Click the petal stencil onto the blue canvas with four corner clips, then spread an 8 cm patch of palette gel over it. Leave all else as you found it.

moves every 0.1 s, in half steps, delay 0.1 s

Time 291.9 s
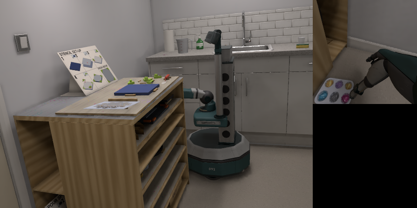C517 R464776791477589462416501554072t515488623i515605624m506543574e504642798

R499560443500486500500
R500556447500488500500
R502534467
R501512485
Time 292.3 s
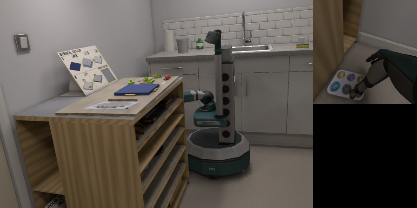C517 R463789779481590460411501545071t515488623i515605624m506543574e503655790

hold
R500498500500500500500
R499502496
R500524478500494500500
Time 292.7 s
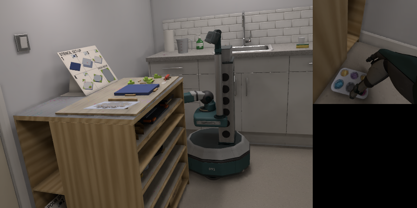C517 R464790777481589459410501545071t515488623i515605624m506543574e503656789

R500544459500490500500
R500534467
R500512488
hold
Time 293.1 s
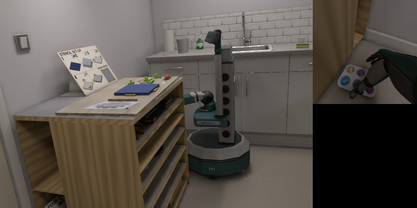C517 R464797772483589459409501540071t515488623i515605624m506543574e503663785

hold
hold
R500512500
R500526500
R500534500500500502500
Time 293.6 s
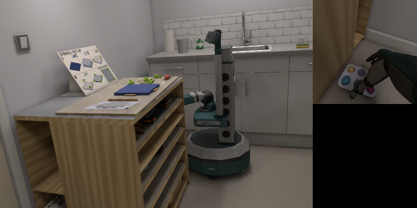C517 R464798771483589458409501540071t515488623i515605624m506543574e503664785

R500532500
R502532500
R500528500t500506501i500495501
R500518500
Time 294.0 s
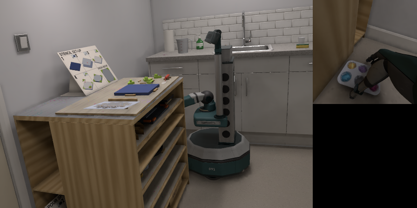C517 R464805771482589458408501540071t515488623i515605624m506543574e504671785

Ri500495501
Rt500505501i500493501
hold
Rt500501501i500498501
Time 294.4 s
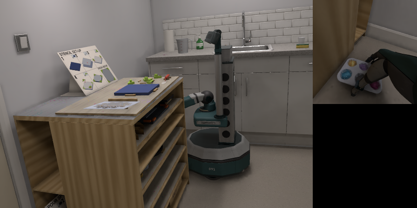C517 R464807771482589458408500540062t515494624i515598625m506543574e505673785

Rt500503502i500497501m500500499
Rt500507502i500492501m500500497
Rt500509502i500489501
Rt500509502m500500497
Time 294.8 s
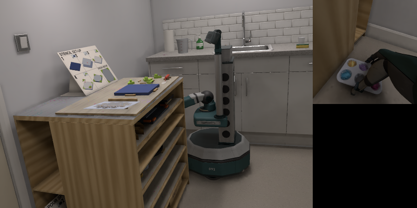C517 R464807771482589458408500540060t515494625i515596626m506543573e505673785

R500500500t500511502m500500497
Ri501491501m500500497
Rm500500497
R500498500t500509502m500500497
R500492500
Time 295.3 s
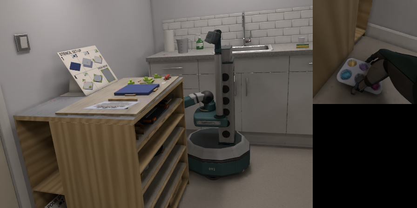C517 R464807771482589458408500540059t515495625i515596626m506544569e505673785

R500486500m500500497
R501480504
R503476507m500500497
R504472509500502500500
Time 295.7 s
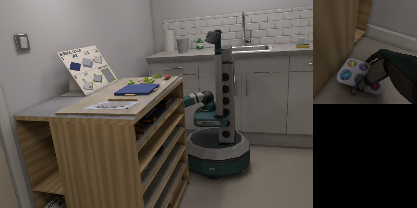C517 R464804772482589459409500540060t515494625i515595626m506544565e504671785

R504474511
R503484507500502500500m500502499
hold
hold
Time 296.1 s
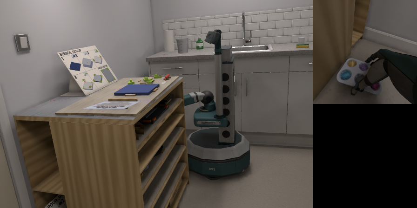C517 R464799773481589459409500542060t515494625i515595626m506544563e503666786

hold
R491482526500506500500
R484466554500512500500
R480458567500516500500
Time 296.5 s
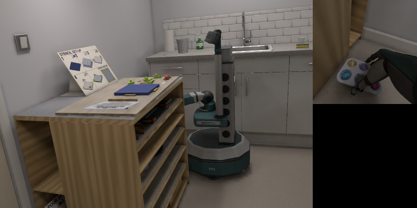C517 R463797777480589459410500544061t515495625i515595626m506546563e503665788

R480460567500516500500
R480460567500516500500
R480460567500514500500
R480460567500514500500
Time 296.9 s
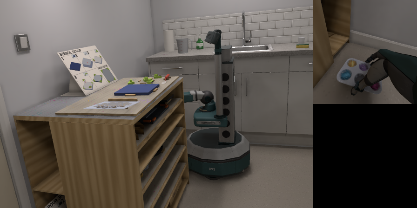C517 R459789791476589462416500554061t515495625i515595626m506546563e503656797

R480460567500514500500
R480460567500514500500
R483464562500512500500
R489476541500508500500
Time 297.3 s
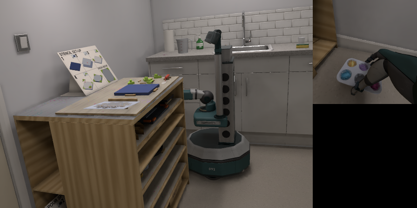C517 R455780804472589464422500562061t515495625i515595626m506546563e504648806

R494490520
hold
hold
hold
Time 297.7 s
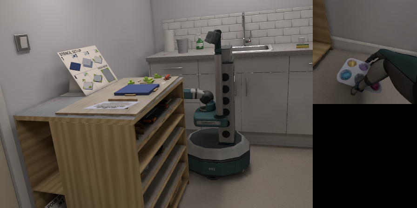C517 R454778808471589465423500564061t515495625i515595626m506546563e505645809

R500498502
R500494500t502509502
R500486500e500488500
R500480500e500480500
R500474500e500474500
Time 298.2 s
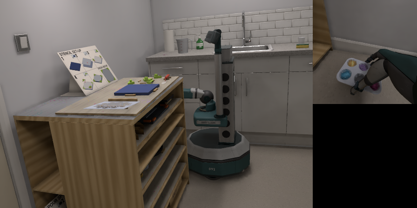C517 R454776808471589465423500564061t516494625i515595626m506546563e505644809

R502468500t499510502e500468500
R500460500e500460500
R500454500e500456500
R500450500e500450500
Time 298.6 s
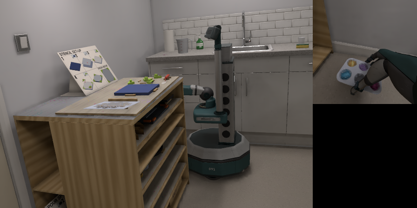C517 R454769808471589465423500564061t515495625i515595626m506546563e505637809

R500446500e502448500
R500456500e500456500
R500460500e500460500
R500460500e500460500
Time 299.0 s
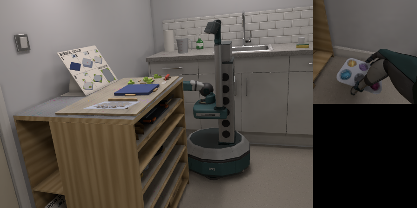C517 R454759808471589465423500564061t515495625i515595626m506546563e505627809

R500460500e500462500
R500464500e500464500
R500464500e500464500
R500462500e500464500
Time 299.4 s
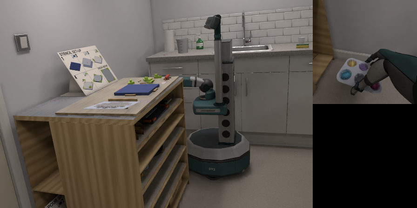C517 R454751808471589465423500564061t515495625i515595626m506546563e505619809

R500462500e500462500
R500462500e500462500
R500464500e500464500
R500464500e500464500
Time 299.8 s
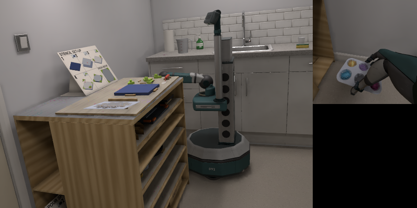C517 R454743808471589465423500564061t515495625i515595626m506546563e505611809

R500466500e500466500
R500466500e500466500
R500468500e500468500
R500466500e500466500
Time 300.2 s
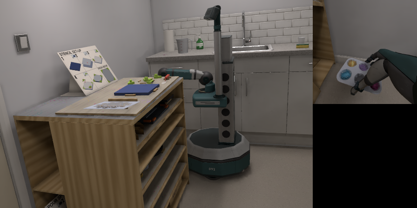C517 R454736808471589465423500564061t515495625i515595626m506546563e505604809

R500464500e500464500
R500464500e500464500
R500466500e500466500
R500466500e500466500
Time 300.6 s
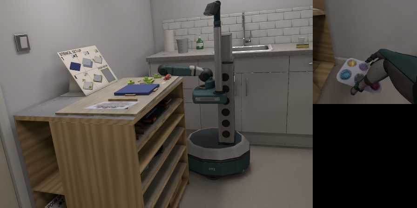C517 R454728808471589465423500564061t515495625i515595626m506546563e505596809

R500462500e500462500
R500460500e500460500
R500464500e500464500
R500466500e500466500
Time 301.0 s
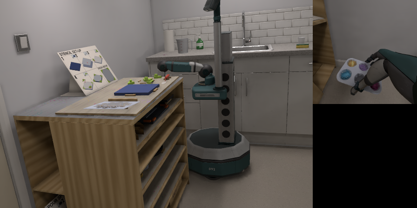C517 R454720808471589465423500564061t515495625i515595626m506546563e505589809

R500464500t500509502i500490502e500464500
R500460502e500460500
R500460502e500460500
R500462500e500462500
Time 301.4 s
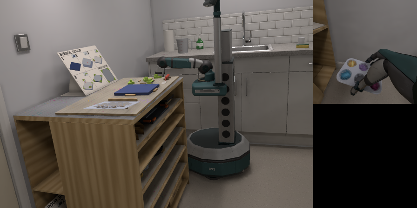C517 R454713809471589465423500564061t515494625i515595626m506546563e505581809

R500462500e500462500
R500462500e500462500
R500464500e500464500
R500464500e500464500
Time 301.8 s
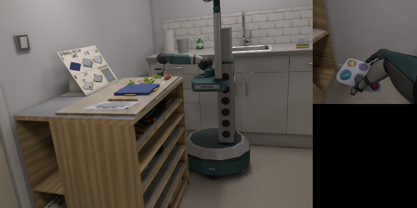C517 R454705808471589465423500564061t515494625i515595626m506546563e505573809

R500462500e500462500
R500460500e500460500
R500460500e500462500
R500462500e500462500
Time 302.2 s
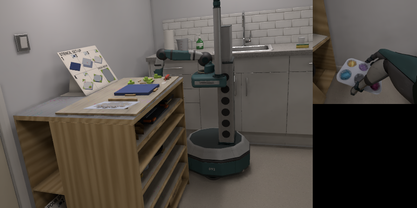C517 R454697808471589465423500564061t515494625i515595626m506546563e505565809

R500462500e500462500
R500462500e500462500
R500464500e500464500
R500464500e500464500
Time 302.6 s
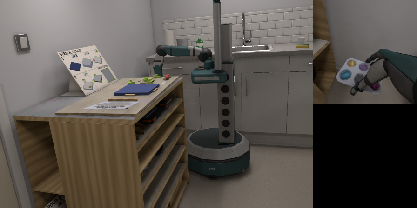C517 R454689808471589465423500564061t515494625i515595626m506546563e505557809

R500464500e500464500
R500464500e500464500
R500468500e498468500
R500474500e498474500
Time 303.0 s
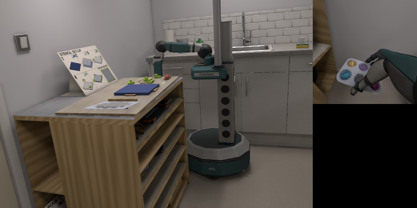C517 R454682808471589465423500564061t515494625i515595626m506546563e505550809

R500482500e498482500
R500490500
hold
hold
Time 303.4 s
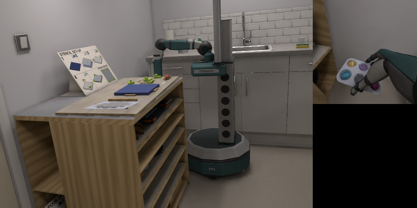C517 R454678808471589465423500564061t515494625i515595626m506546563e505546809

hold
R500490500
R498450498
R495408497
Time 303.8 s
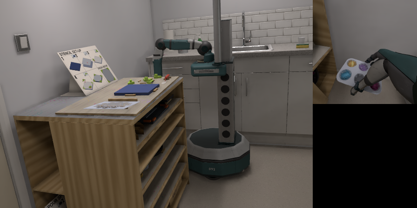C517 R454677808471589465423500564061t515494625i515595626m506546563e505545809

R495384495500498500500
R495382495t499509502
R493382493
R493382493500498500500
